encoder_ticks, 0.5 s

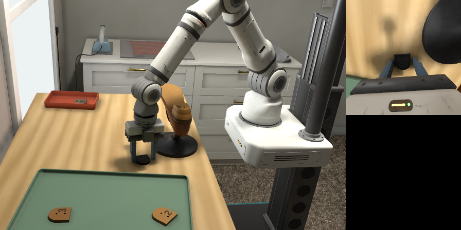R joints -27 35 105 -1 40 106, 531 237 14, 1 0 -100, -98 -20 -1, 53. Torso joints 422. Base. Camera 637 1257 653, -17 -89 -43, -99 15 7
1742,2444,3246,2041,2499,3251,53,422,0,0,2048

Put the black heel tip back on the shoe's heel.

1741,2446,3245,2041,2497,3252,34,422,0,0,2048
